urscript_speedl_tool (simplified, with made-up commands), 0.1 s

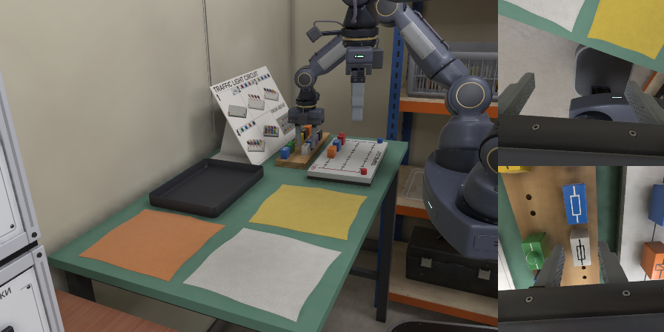R 172 491 1433, 0 100 0, 92 0 -39, 40. L 206 228 878, 0 100 0, 21 0 98, 110. Base. Camera 550, -2 37 93, 100 4 0

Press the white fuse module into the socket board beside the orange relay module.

right: speedl(in_tool([-0.003, 0.003, 0.036, 0.00, 0.00, 0.00]), a=5)
right: rq_move(163)
left: speedl(in_tool([0.000, 0.000, 0.000, 0.00, 0.00, 0.00]), a=5)
left: rq_move(0)
set_base([0.000, 0.000, 0.00])
